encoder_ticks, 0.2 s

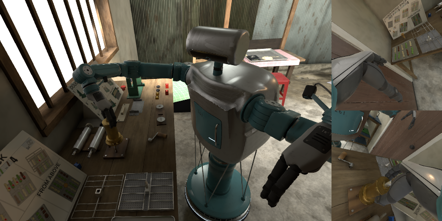R joints 111 33 -80 64 124 -90 -66, 581 -160 180, 0 1 -100, -21 98 1, 66, tips 15 6 125, 21 87 125, 4 87 125. L joints -62 82 135 120 104 -108 25, 328 441 306, 0 0 -100, -100 0 0, 96, tips 15 12 123, 21 -106 124, 4 -106 125. Torso joints 186. Base. Camera 631 523 642, -36 -74 -56, -88 47 -6
3316,2418,1136,2776,3464,1020,1302,66,15,6,125,21,87,125,4,87,125,1348,2981,3587,3410,3237,818,2335,96,15,12,123,21,-106,124,4,-106,125,186,0,0,2048

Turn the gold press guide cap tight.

3318,2413,1135,2770,3463,1014,1298,67,15,6,125,21,87,125,4,88,125,1348,2981,3586,3409,3237,818,2334,96,15,12,123,21,-106,124,4,-106,125,186,0,0,2048
